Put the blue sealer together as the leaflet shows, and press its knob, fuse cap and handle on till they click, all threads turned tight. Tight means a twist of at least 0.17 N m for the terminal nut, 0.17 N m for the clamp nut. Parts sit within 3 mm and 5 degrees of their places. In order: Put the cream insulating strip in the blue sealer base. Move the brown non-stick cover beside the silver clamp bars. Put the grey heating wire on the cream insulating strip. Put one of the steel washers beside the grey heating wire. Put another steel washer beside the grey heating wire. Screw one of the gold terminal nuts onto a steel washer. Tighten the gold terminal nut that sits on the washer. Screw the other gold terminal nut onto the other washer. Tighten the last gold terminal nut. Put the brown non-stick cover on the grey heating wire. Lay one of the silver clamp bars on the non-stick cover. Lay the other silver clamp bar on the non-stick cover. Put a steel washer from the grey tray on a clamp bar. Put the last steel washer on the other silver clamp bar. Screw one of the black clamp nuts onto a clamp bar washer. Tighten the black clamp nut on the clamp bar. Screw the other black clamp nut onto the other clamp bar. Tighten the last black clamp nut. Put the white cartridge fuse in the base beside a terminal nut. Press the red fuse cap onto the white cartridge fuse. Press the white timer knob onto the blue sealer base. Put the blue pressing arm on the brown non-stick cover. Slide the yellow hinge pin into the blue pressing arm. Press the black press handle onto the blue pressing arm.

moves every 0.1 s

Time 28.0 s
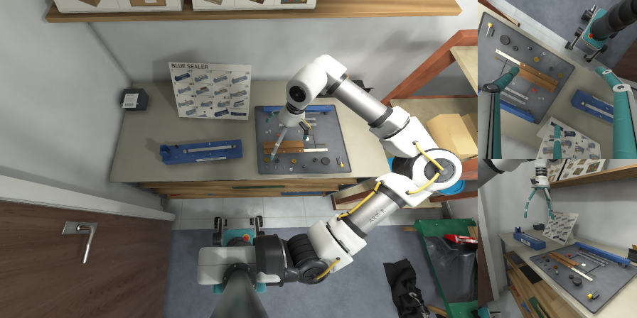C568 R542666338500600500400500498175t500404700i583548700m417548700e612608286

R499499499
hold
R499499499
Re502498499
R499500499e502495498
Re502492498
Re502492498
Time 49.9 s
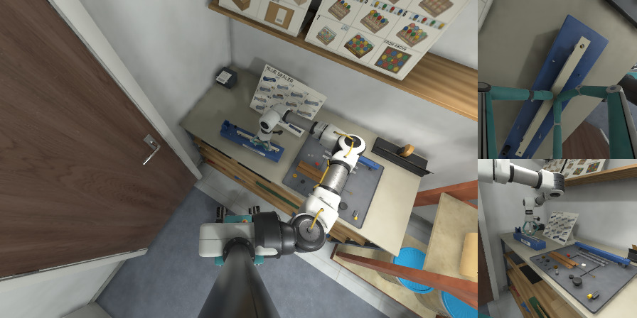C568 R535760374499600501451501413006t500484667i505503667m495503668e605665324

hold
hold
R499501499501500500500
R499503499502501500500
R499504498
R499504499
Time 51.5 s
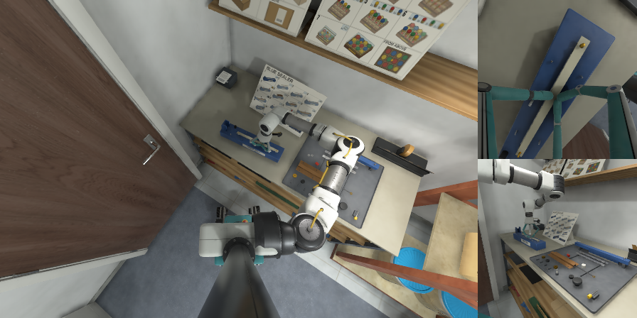C568 R534764375499600503450502414005t500485666i505503667m495503667e605667324

Rt500495501i512507500m488507500
Rt500494502i511506502m487507502
Rt500496501i505503500m490506502
Rm492505502
Rt500501500m493504503
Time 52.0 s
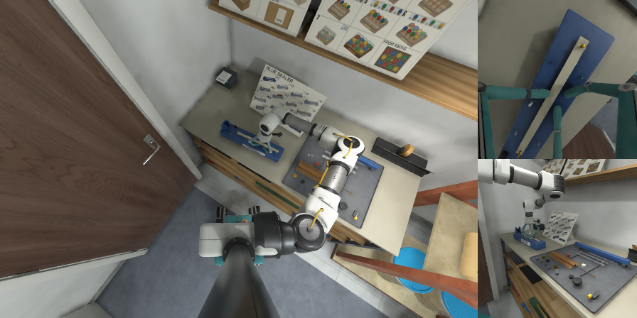C568 R535765374499600503450502414029t500478668i518510667m483510666e605667324

R499494499
R499484501
R500480501
R500484501m502498500
Rm504497499
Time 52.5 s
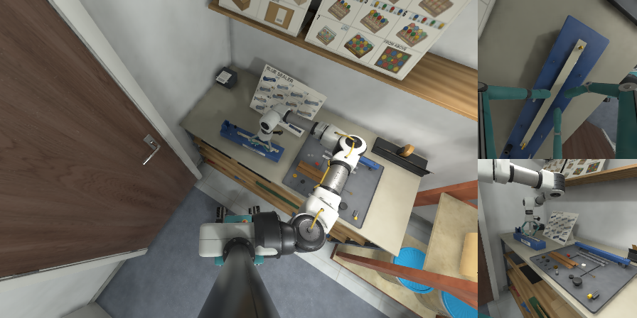C568 R535760375499600503450502414032t500480668i518510667m478513669e606665324

Rm504497499
Rm503499499
hold
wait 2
R499484499
R499472499
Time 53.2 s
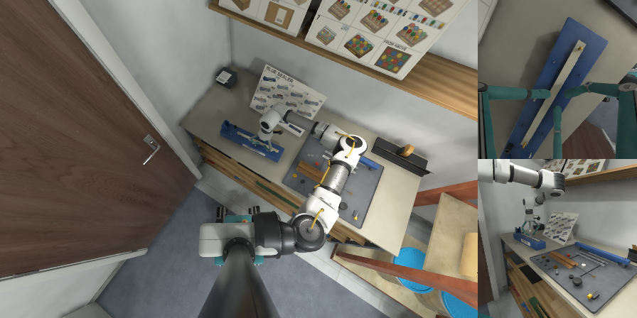C568 R535758375499600503450502414028t500480668i518510667m482511668e606664323

R499472499
hold
hold
hold
hold
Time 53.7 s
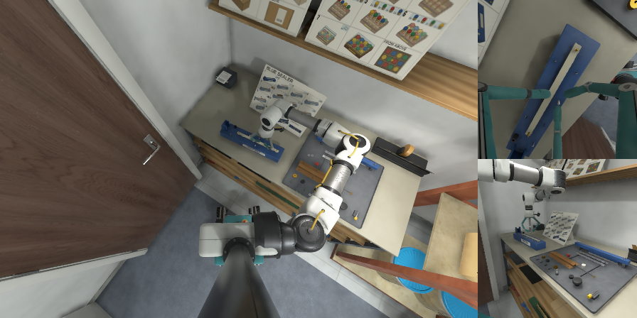C568 R535752375499600503450502414028t500480668i518510667m482511668e607662323

hold
Rt500497504i502501504m498501504
Rt500480519i515509519m485509519
Rt500453530i539522531m461522530
Rt500438525i549528526m451528526
Rt500451511i540523512m459523512
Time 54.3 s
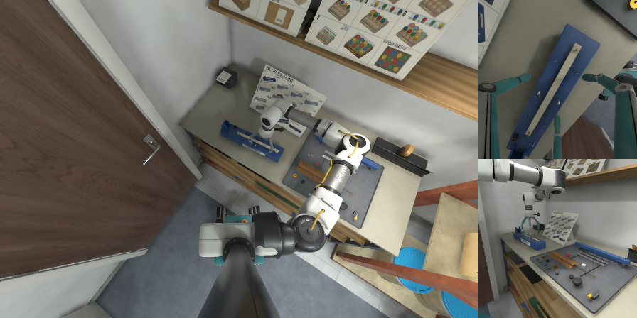C568 R535752375499600503450502414122t500430699i557533699m443533699e607662323

Rt500476501i526515501m474515501
Rt500491499
hold
hold
R511498494t500506500i495497500m505497500
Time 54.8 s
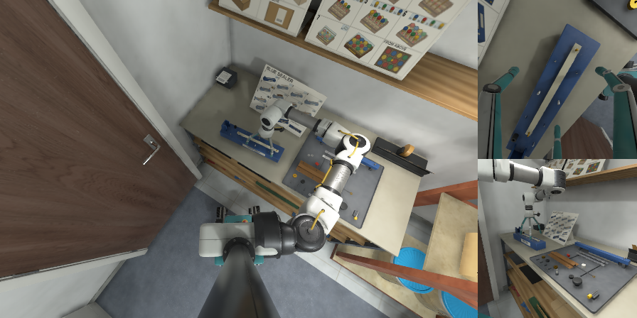C568 R535752375499600503450502414175t500404700i583548700m417548700e607662323

R524496488t500512500i490494500m510495500
R539495481t500511500i490494500m510494500
R548494476500501499500t500511500i491495500m509495500e538491464
R553495473t500511500i490495500m509494500
R554496472t500510500i490495500m509495500
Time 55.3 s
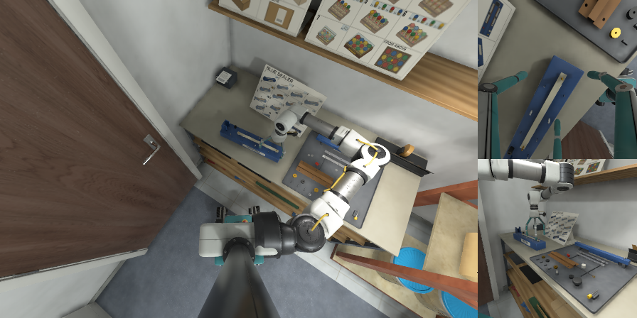C568 R551750368500600503449503414143t500422700i568539700m432539700e620659311

R553499471499501499500t500510500i491495500m509495500
R553501471t500510500i491494500m509495500
R552504470499501499500t500510500i491494500m509495500
R552506469t500510500i490494500m509495500
R551508468500502499500t500511500i490495500m510494500
